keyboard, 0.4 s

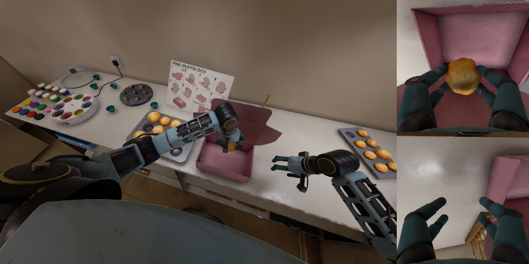R 368 566 203, -8 96 28, -94 -17 30, 58, tips 18 -37 131, 19 37 131, -19 37 131, -19 -37 131. L 151 541 313, 27 96 8, -92 23 30, 49, tips 18 32 131, 19 -33 131, -19 -33 131, -19 32 131. Base. Head 18 55. Camera 692, 0 82 57, 100 0 0

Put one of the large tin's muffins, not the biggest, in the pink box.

R> d1 L> d25 s7 l1 x4
